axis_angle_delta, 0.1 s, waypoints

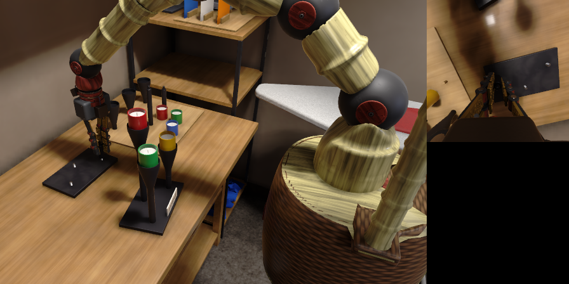R 745 -27 64, -1 0 -100, 30 95 0, 15. Base. Camera 141 703 728, 25 -78 -57, -94 -34 5

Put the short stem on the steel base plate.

position: 0.0 0.0 -0.6; rotation: -0.03 -0.22 -0.97 0.6; gripper: 0.8
base: 0.1 0.0 0.0
